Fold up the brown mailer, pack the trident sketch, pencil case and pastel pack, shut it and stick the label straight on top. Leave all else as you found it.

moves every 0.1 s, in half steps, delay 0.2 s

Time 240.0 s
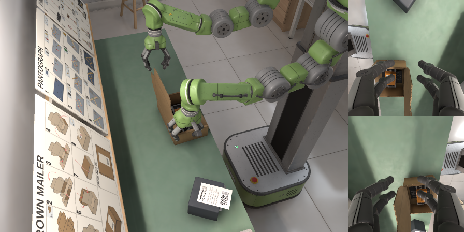C550 R477737525499598482598505521050t519467647i518533647m482533647r482467647e550700552 L507736429488598515408495462050t518533647i518467647m482467647r482533646e584694448

R491498458502492494500t500505500i500495500m500495500r500505500 L474500536502502494500t500495500i500505500m500505500
R489498448504492493500t500505500i500494500m500495500r500505500 L467498548502502491500t500494500i500505500m500505500r500495500
R489498446502492491500t500501500i500498500m500498500r500502500 L466500550502502491500t500495500i500505500m500505500r500495500
R490496447502492491500t500509497i500487496m500487496r500513496 L467498551504502493500t500499500i500501500m500501500r500499500
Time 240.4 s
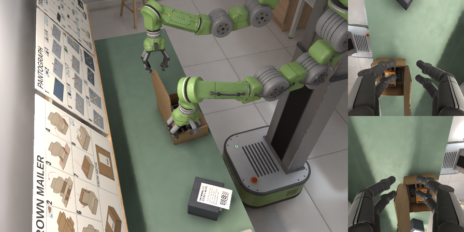C550 R476737518503599484597501525039t519473647i518528647m482528647r482472647e546696548 L503736435492598516407499463039t518527647i518473647m482472647r482528647e579692450

R492496451502492494500t500520493i500472489m500471489r500529489 L471498546504502493500t500492498i500512497m500512497r500488497
R496496468500494497500t500528488i500462481m500462481r500538481 L484496528t500499500i500501500m500502500r500498500
Rt500493503i500510504m500509504r500490504 L495496512t500494498i500507498m500507498r500493498
Ri500521509m500519507r500480507 Lt500503500i500496501m500496501r500503501
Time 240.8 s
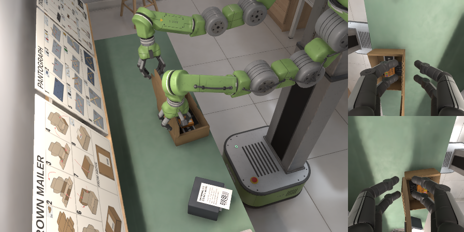C550 R473737509510598485595495530000t519492640i518503638m482507640r482493640e540690542 L497736443498598517407504464025t518521646i518480645m482480645r482521645e572688452

Rm500522507r500478507 Lt500503501r500503501
Rm500509502r500491502
Rm500501500r500499500
Rr500503499 L504500498
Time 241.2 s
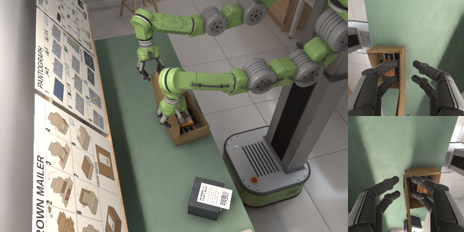C550 R473736509509598485595496530030t519476646i518522646m482526647r482474647e540690542 L497736444497598517407504464030t518523646i518477646m482477646r482523646e572688452

R503496503
Rm500499500 L504498498
Rm500499500r500501500
hold
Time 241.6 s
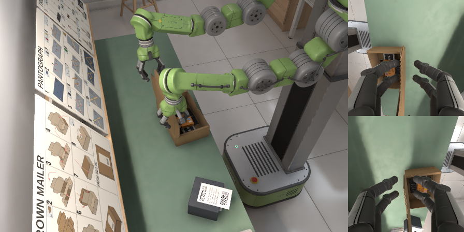C550 R473736509509598485595496530032t519476647i518523647m482525647r482475646e540690542 L497736443497598517407504464032t518524647i518476646m482476646r482523646e572688452

R503498500
Rt500505500i500495500m500495500r500505500 Lt500494499i500504500m500504500r500496500
hold
Rt500505500i500495500m500495500r500505500 Lt500495500i500504500m500504500r500496500
